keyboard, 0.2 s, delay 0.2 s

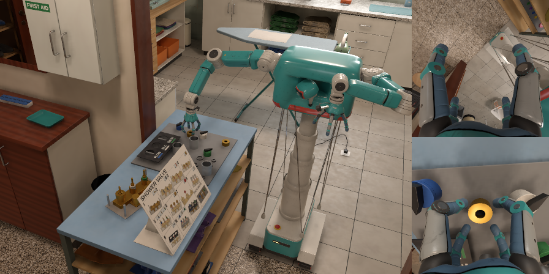R -61 1301 2032, -1 100 1, 33 1 -94, 58, tips 0 -36 123, 36 0 123, 0 36 123, -36 0 123. L 592 957 1557, 0 100 0, -92 0 40, 126, tips 0 73 123, 73 0 123, 0 -73 123, -73 0 123. Base. Camera 1348, 1 55 83, 100 -2 0

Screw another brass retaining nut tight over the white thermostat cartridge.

R> f2 x11 thumb 0 1 0 index -1 0 0 middle 0 -1 0 ring 1 0 0
